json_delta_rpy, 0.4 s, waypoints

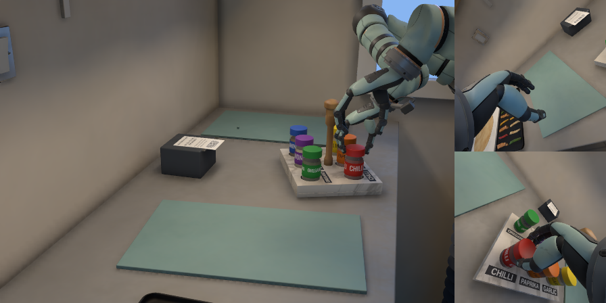R 465 -131 101, 1 -1 -100, 92 -40 1, 37, tips 13 15 104, 20 65 105, 4 64 104. L 580 122 240, 2 -1 -100, -97 26 -2, 47, tips 13 -10 104, 20 -69 105, 6 -69 106. Base. Camera 999 957 530, -19 -92 -35, -98 21 -1

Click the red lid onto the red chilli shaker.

{"right": {"position": {"x": 0.8, "y": -2.1, "z": -14.3}, "rotation": {"roll": 0.0, "pitch": 0.6, "yaw": -0.2}, "grip": 0.27, "thumb": {"thumb_x": 4.0, "thumb_y": 41.6, "thumb_z": -18.0}, "index": {"index_x": -2.1, "index_y": -22.0, "index_z": -5.8}, "middle": {"middle_x": 0.3, "middle_y": -18.8, "middle_z": -6.2}}, "left": {"position": {"x": 2.4, "y": -0.9, "z": -1.1}, "rotation": {"roll": 0.1, "pitch": 0.1, "yaw": 0.0}, "thumb": {"thumb_x": 0.1, "thumb_y": 0.1, "thumb_z": 0.0}, "index": {"index_x": 0.0, "index_y": 0.3, "index_z": 0.0}, "middle": {"middle_x": 0.0, "middle_y": -0.4, "middle_z": 0.0}}}
